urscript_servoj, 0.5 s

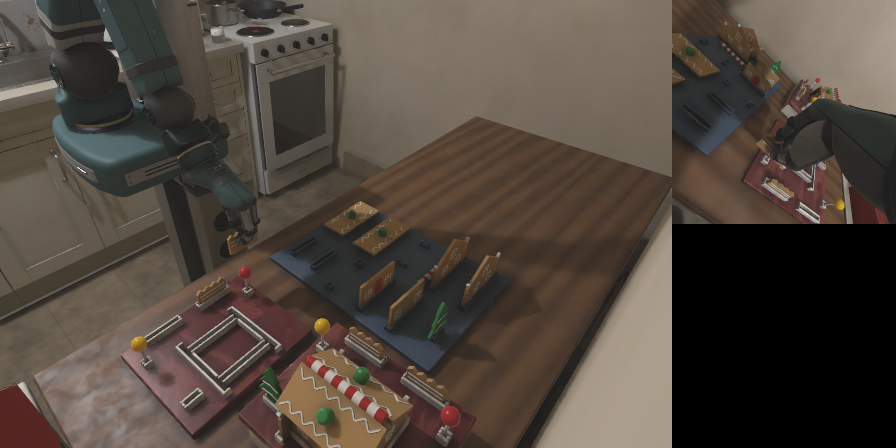R joints -93 17 142 -18 0, 19 421 986, 0 5 -100, -6 100 5, 1, tips 15 37 124, 23 53 125, 6 52 125. Torso joints 706. Base. Camera 322 946 1456, -57 -55 -61, -70 71 0
servoj([-1.6317, 0.2897, 2.4718, -0.3168, -0.0012])
rq_move(253)
set_thumb([0.015, 0.037, 0.124])
set_index([0.023, 0.053, 0.125])
set_middle([0.006, 0.052, 0.125])
set_torso([0.706])
set_base([0.000, 0.000, 0.0000])

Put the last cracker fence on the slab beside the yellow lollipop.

servoj([-1.6333, 0.2897, 2.4717, -0.3167, -0.0003])
rq_move(255)
set_thumb([0.014, 0.047, 0.121])
set_index([0.023, 0.048, 0.123])
set_middle([0.006, 0.047, 0.122])
set_base([0.137, 0.000, -0.0021])
